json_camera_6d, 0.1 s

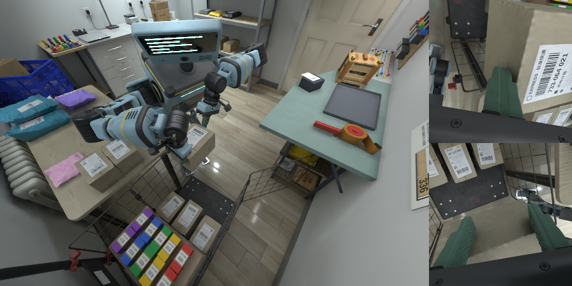R -162 57 627, -23 52 82, -78 -61 17, 65. L -51 -77 723, -26 81 52, -61 28 -74, 0. Base. Camera 1490, -2 -64 -77
{"right": {"position": [-0.162, 0.057, 0.627], "rotation": [-0.586, 0.598, -0.547, -0.776, -0.608, 0.167], "gripper": 0.065}, "left": {"position": [-0.051, -0.077, 0.723], "rotation": [0.748, 0.515, -0.419, -0.609, 0.281, -0.742], "gripper": 0.000}, "base": [0.000, 0.000, 0.000]}

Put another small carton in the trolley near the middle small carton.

{"right": {"position": [-0.159, 0.054, 0.628], "rotation": [-0.588, 0.598, -0.545, -0.775, -0.609, 0.169], "gripper": 0.065}, "left": {"position": [-0.055, -0.076, 0.719], "rotation": [0.744, 0.516, -0.425, -0.608, 0.260, -0.750], "gripper": 0.000}, "base": [0.001, 0.000, 0.008]}
